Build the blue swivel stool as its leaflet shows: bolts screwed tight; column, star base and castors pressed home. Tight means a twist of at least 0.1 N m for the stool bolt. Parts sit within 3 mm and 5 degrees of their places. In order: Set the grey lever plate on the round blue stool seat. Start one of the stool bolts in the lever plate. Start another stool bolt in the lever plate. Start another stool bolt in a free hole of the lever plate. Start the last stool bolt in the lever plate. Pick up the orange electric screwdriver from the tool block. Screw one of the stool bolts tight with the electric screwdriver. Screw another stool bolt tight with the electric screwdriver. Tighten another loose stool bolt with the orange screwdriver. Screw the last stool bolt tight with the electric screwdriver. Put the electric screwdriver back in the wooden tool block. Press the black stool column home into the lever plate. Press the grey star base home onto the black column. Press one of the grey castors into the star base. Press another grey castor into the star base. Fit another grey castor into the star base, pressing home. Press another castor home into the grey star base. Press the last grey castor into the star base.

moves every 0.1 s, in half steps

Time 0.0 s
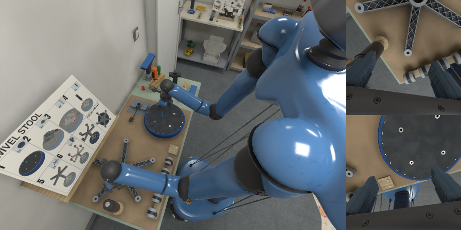C555 R497714405496600501543501590094e572680382 L447714290497600501582502557094e525677279

hold
B500497501
B500490502
B501480504
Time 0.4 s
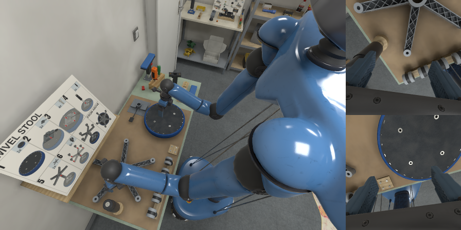C555 R497714406496600501542500591094e572680384 L447715291497600501582502557094e525677280

B502470506
B502462508
B502454510
B503448511
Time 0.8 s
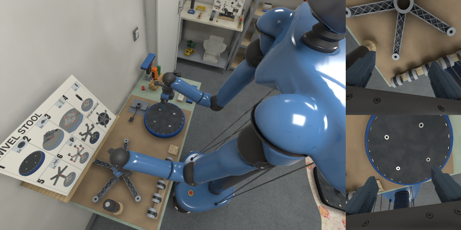C555 R500714422496600501540501592094e575680398 L453714305497600501580502559094e531677294

B503444512
B503442512
L500500500 B503441513
B503441513
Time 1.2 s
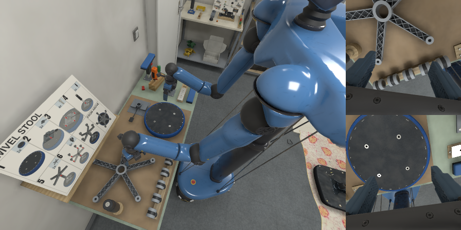C555 R503714443496600501536501593094e579680422 L461714325497600500578502562094e539677317

B503442512
B503446511
B503452510
B502459509
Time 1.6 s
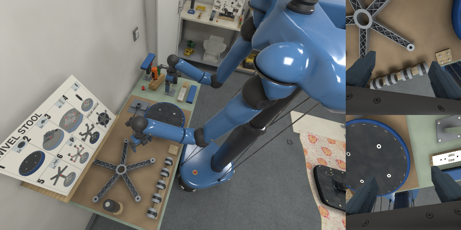C555 R505714463496600500533501594094e582680445 L467714344497600500576502565094e545677338

B502466508
B501475506
B501485503
B500494501
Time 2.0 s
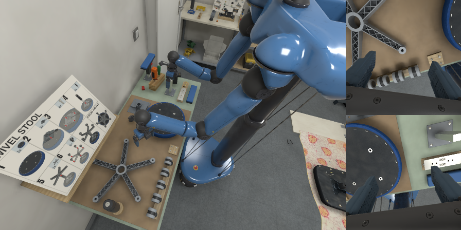C555 R506714471496600500532501595094e583680456 L470714351497600500575502566094e548677348

hold
hold
hold
hold
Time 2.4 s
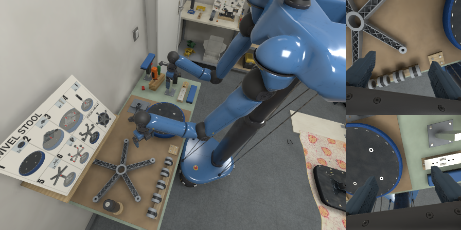C555 R505714469496600501532501595094e583680456 L470714350497600500575502566094e548677348

hold
R474510497502498508470 L499494482502490506500 B500500500
R441522491505496516500 L496490454505478516500
R411530482507496524500 L492486426507468524500
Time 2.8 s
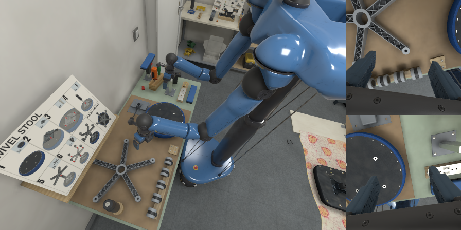C555 R499717469491600502530501595087e581679456 L469713346492600501569505572094e551678347

R391536475508494532500 L489480406511460529500
R381542476510494536500 L489478398514456533500
R377542478510494536500 L489476396514456533500
R377540478510492536500 L489474398516456535500
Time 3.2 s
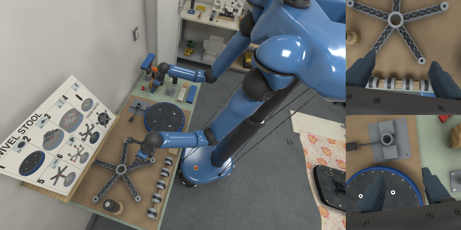C555 R471726463464593508525501597064e573677455 L467708321464593505537510592094e559680342

R377540478510492536500 L489474398518458537500
R379538478508494536500 L491474400518460535500
R387534478508494536500 L491476406516464533500
R411526480507494528500 L492482426511472525500
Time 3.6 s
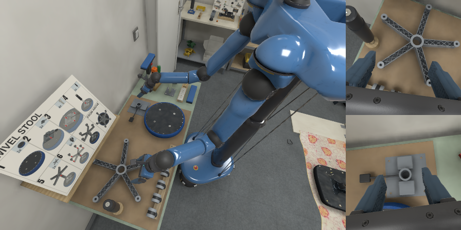C555 R446735459442581511520501598064e560672453 L465702300440580502507503600094e564680340

R439518485505494520500 L496488452509482518500
R470508494 L499492478504490510500
hold
R502500502500500502500
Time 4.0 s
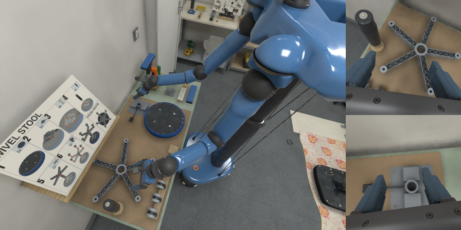C555 R440736457437577511518501598064e554668452 L464701296435576501501500600094e565680339

hold
L500500500
hold
R500508500e500508500 L500508500e498508500
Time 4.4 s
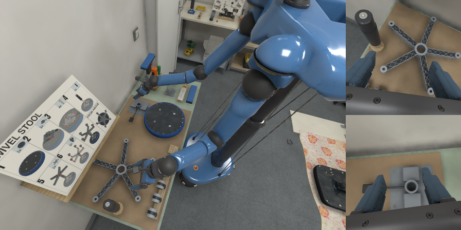C555 R440737457437577511518501598064e554669452 L464701296436576500501500600094e565680339

R500522500e500522500 L500522500e498522500
R500536500e498536500 L500536500e500536500
R500546500e496540500 L500546500e500542500
R500550500e496540500 L500550500e502542502
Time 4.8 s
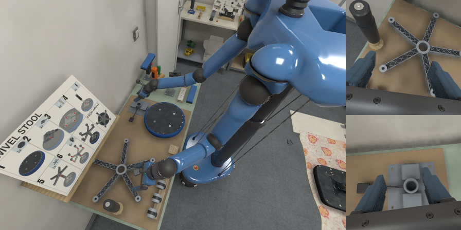C555 R440746457437577511519501598064e554675452 L464710296436577501501500600094e565687339

R500546500e498540500 L500546500e502542502
R500542500e498540500 L500542500e500542500
R500536500e500540500 L502538500e500540500
R500536500e500540500 L502536500e500540500
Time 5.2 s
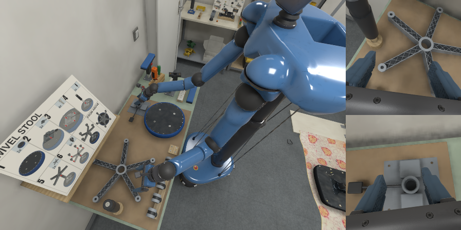C555 R440755457437577511519501598064e553684452 L464720296436577501501500600094e565696339

R500538500e500540500 L500538500e500540500
R500538500e500542500 L500538500e498540500
R500528500e504544500 L500528500e496540498
R500514500e506530500 L500512500e496526498
